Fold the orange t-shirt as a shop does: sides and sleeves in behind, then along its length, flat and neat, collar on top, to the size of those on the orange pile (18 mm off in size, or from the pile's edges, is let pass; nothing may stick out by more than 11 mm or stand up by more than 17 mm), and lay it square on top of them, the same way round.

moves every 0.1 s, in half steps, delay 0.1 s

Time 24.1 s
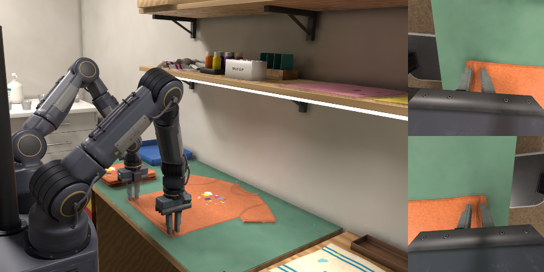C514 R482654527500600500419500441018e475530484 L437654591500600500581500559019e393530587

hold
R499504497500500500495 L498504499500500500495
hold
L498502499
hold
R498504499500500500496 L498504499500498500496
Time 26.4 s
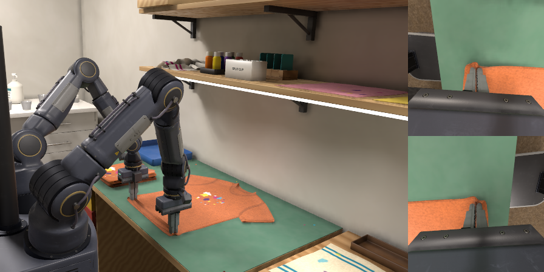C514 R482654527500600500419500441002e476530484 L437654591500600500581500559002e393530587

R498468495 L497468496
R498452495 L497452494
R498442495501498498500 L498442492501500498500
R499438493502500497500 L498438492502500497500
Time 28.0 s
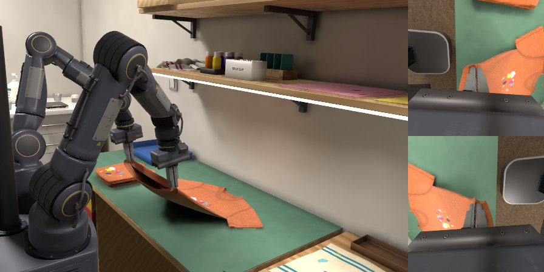C514 R482609521512599509421515441002e456509452 L436609584511599509580485559002e364509568

R499454486505500496500 L497452485505500496500
R498462487505500496500 L498460487505500496500
R499472490 L500472491
R497480494 L498482495501500498500
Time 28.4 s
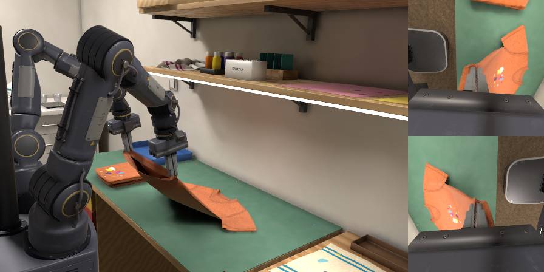C514 R482600518516598512421520442002e451507445 L436599581516598512579480558002e357507563

R498490499501500498500
hold
hold
hold
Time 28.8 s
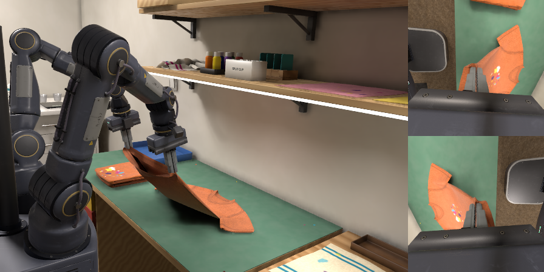C514 R482597518517598513422521442002e450507443 L436597581516598512579480558002e356507562

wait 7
R499494497 L497494496501500498500
R498488495501500498500 L498488495
R498478492502500497500 L498478492502500497500
R498470492503500495500 L496470491503500495500
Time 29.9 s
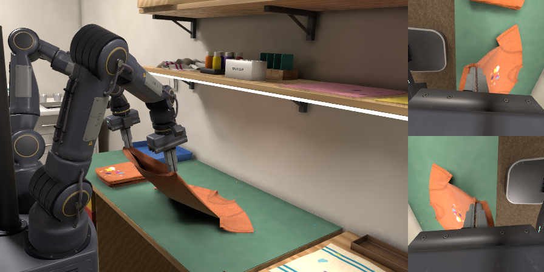C514 R482596517517598513422522442002e449507442 L436596580517598513579479558002e355507562

R497462489503500495500 L495460488504500493500
R496456486505500496500 L495456488506500494500
R496450486506500494500 L496450486506500494500
R494450485504500493500 L496448486506500494500
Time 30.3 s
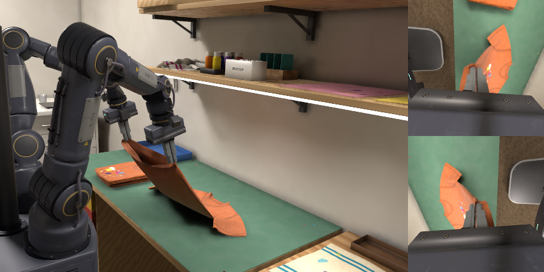C514 R481586515521596516423527443002e444506435 L435586578522596516577473557002e348506558

R494448485504500493500 L494448485504500493500
R494448485504500493500 L494448485504500493500
R494446485506502494500 L492448486504500493500
R493446484506502494500 L492448486506500494500
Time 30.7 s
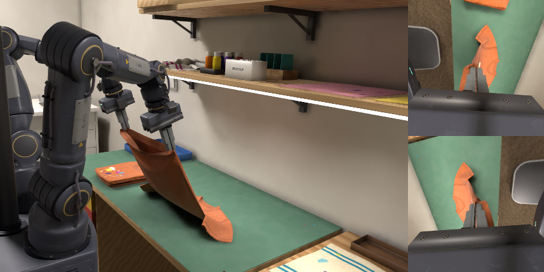C514 R480575512526595519424532444002e439507428 L434575575526595519576467556002e342507554

R491448483504500493500 L492446486507500492500
R492448486504500493500 L492446486506500494500
R491448488506500494500 L490448485504500493500
R491446488506500494500 L490448485504502493500
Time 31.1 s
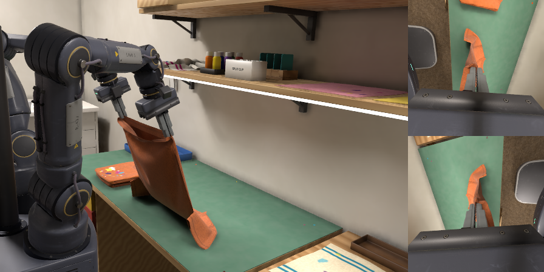C514 R479565509530593522425537445002e435507424 L432565573530593522574462555002e337507552

R490446485504500493500 L490448485506502494500
R490448485504500493500 L489448487506500494500
R490448485504500493500 L489446487
R487446486503500495500 L487446486503500495500
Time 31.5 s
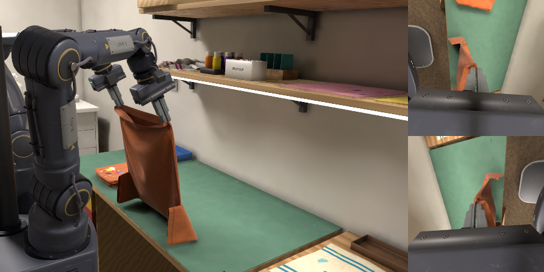C514 R477554507534590525427543446002e432509419 L430554570535590525573457553002e333508550

R487446486503500495500 L487446486503500495500
R487446486505500496500 L487446486504500493500
R487450486505500496500 L487448486505500496500
R487452486503500495500 L487450486505500496500
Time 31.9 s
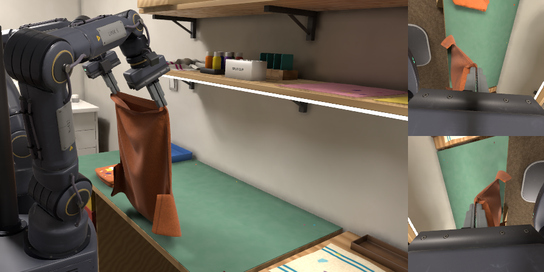C514 R475543504537589528429546447002e430510415 L428543567538588527571453552002e330509549

R490458490 L491460488
R491464492502500497500 L491464491502500497500
R494476494 L492476493502500497500
R494484494 L493484496
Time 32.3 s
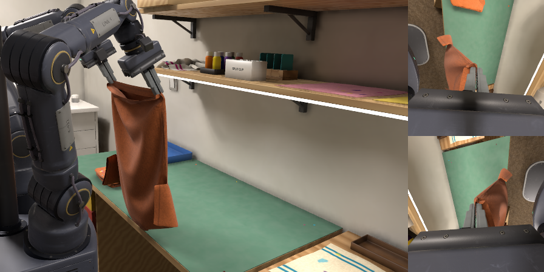C514 R472534502540587529430549448002e430511414 L426534564540587529570450551002e329510548

R497492496501500498500 L497492498
hold
R500500500
hold
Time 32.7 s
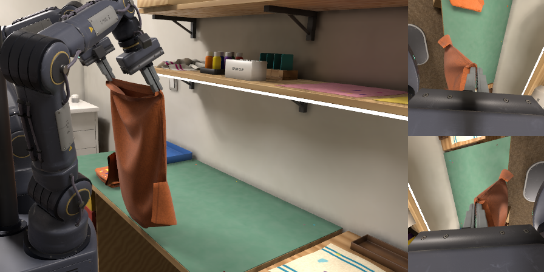C514 R472533501540587529430550448002e429511414 L425533564541587529570450551002e328510548

hold
hold
hold
L499500502
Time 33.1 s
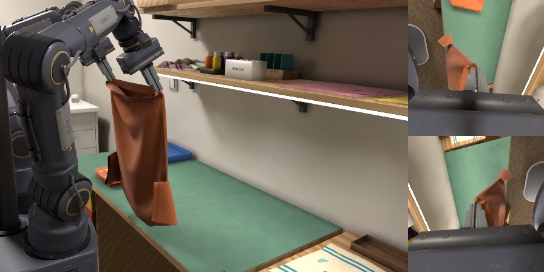C514 R472533501540587529430550448002e429511414 L425533564541587529570450551002e328510548

hold
hold
hold
hold
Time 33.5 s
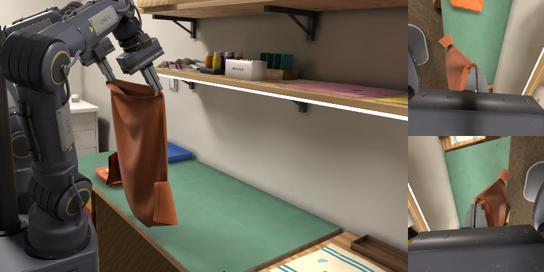C514 R472533501540587529430550448002e429511414 L425533564541587529570450551002e328510548

hold
hold
hold
hold
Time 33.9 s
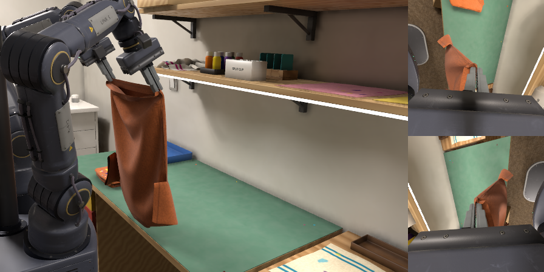C514 R472533501540587529430550448002e429511414 L425533564541587529570450551002e328510548

hold
hold
hold
hold
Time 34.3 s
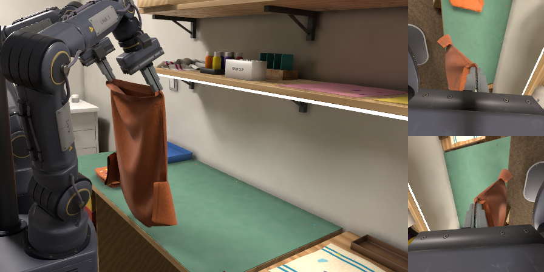C514 R472533501540587529430550448002e429511414 L425533564541587529570450551002e328510548

hold
hold
hold
hold
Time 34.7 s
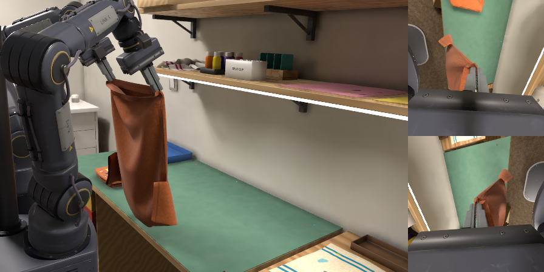C514 R472533501540587529430550448002e429511414 L425533564541587529570450551002e328510548

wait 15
R497500498 L499500497
R495500497 L496502495
R492502493 L492504493
R491506492 L491504492
R489508491 L489508491
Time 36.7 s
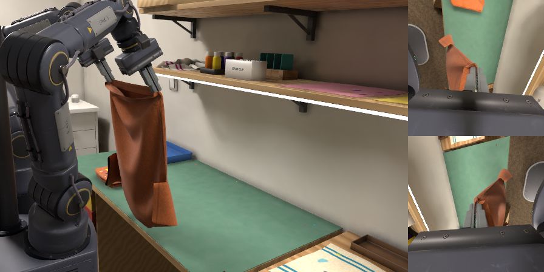C514 R471534501540587529430550448002e429511413 L424534564541587529570450551002e328510548

R487510490 L487512490
R485514489 L487512490
R486516492 L489514491
R490518494 L491518492
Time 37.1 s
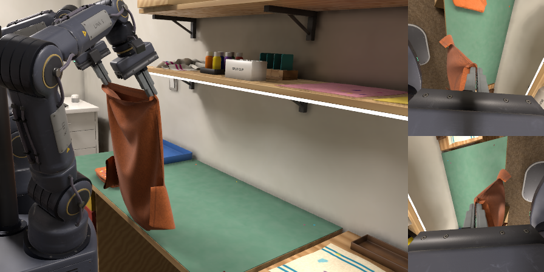C514 R468537499540587529430550448002e427512410 L422537562541586529570450551002e324512546

R491520495 L492522493
R497524498 L497524498
R500526500 L502526501
R507530504 L506528506
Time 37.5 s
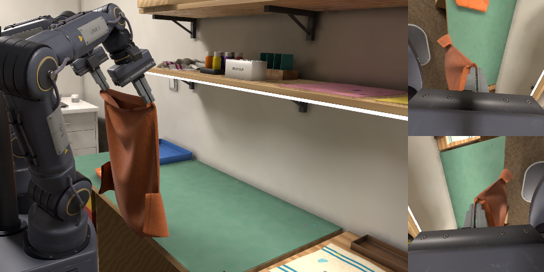C514 R467542498540587529430550448002e426513408 L421542561541587529570450551002e322512545

R511530509 L511528509
R515524511 L515524511
R518516513 L518518513
R522508514 L521510516
